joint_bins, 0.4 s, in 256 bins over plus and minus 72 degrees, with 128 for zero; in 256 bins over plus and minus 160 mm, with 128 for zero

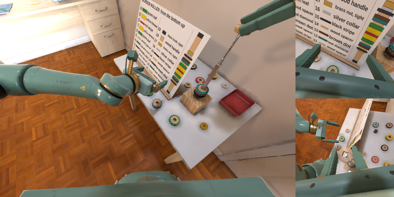R joints 78 60 -16 122 -112 114 -38, 478 -237 1060, 36 60 -71, 86 -52 0, 35. L joints 96 29 -100 124 30 -66 -84, 538 -38 843, 66 -58 -47, -66 -75 0, 110. Torso joints 169. Base. Camera 216 -3 1185, 53 -2 -85, -5 -100 0

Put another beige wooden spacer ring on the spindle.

101 132 138 137 128 113 128 57 128 128 128 128 128 128 128 255 128 128 128 128
